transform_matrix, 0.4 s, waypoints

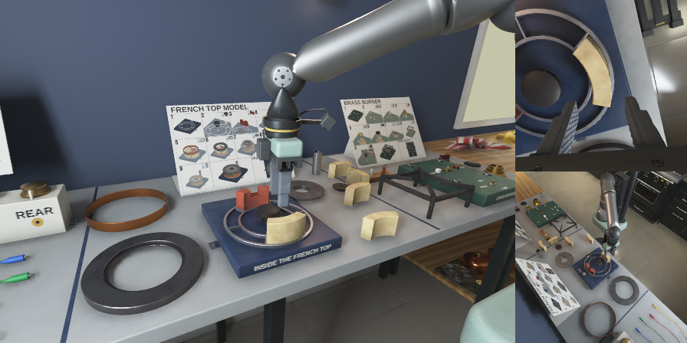R 395 417 1004, 0 0 -100, -97 23 0, 47. Base. Camera -44 668 1236, 85 -39 -34, -42 -91 1
matrix: -0.226 -0.974 -0.001 0.395 -0.974 0.226 0.001 0.417 -0.001 0.001 -1.000 1.004; gripper: 0.047
base: 0.000 0.000 0.000

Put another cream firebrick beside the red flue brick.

matrix: -0.226 -0.974 -0.002 0.395 -0.974 0.226 -0.001 0.416 0.001 0.002 -1.000 1.011
